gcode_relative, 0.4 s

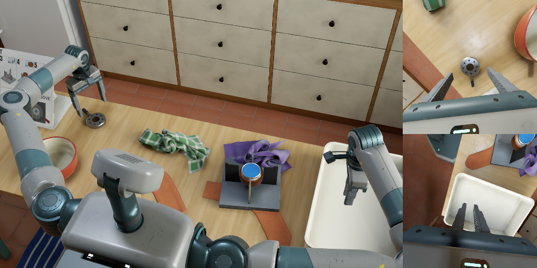R 434 -501 258, 0 0 -100, 98 20 0, 22. L 701 521 94, 0 0 -100, -89 46 0, 105. Base. Camera -482 -419 1522, 61 25 -75, 32 -95 -5

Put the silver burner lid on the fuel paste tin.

T2 G91 G1 X-0.9 Y-1.4 Z-40.8
